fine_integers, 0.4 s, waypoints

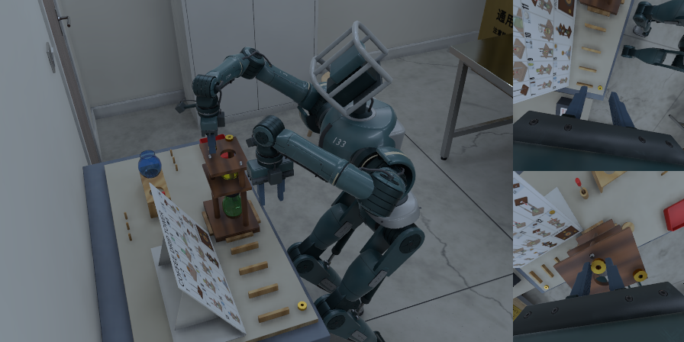R 486 -68 324, 1 0 -100, -26 -97 0, 26. L 400 240 339, 1 2 -100, -100 -2 -1, 41. Base. Camera 717 1250 1252, -21 -76 -61, -95 30 -5
48597,-6780,32426,31119,-4089,113,2601,40034,23985,33884,-22274,21921,76,4066,0,0,0

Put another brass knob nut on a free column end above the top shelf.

49881,-6143,31807,31177,-4095,-5,2105,40039,23989,33881,-22275,21921,76,4066,4,6,2
